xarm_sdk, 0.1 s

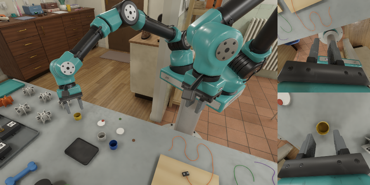R 793 -169 844, 5 38 -92, 99 -14 -1, 46. L 533 252 1023, 0 0 -100, 0 -100 0, 24. Camera 894 404 1320, -52 -61 -60, -78 63 3
right.set_servo_cartesian([793.3, -169.3, 843.7, -179.7, -22.5, 82.0])
right.set_gripper_position(415)
left.set_servo_cartesian([532.9, 251.7, 1023.4, 180.0, 0.0, 0.0])
left.set_gripper_position(215)

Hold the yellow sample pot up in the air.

right.set_servo_cartesian([794.5, -164.3, 831.7, -179.7, -22.5, 82.0])
left.set_servo_cartesian([532.8, 251.7, 1023.3, 180.0, 0.0, 0.0])
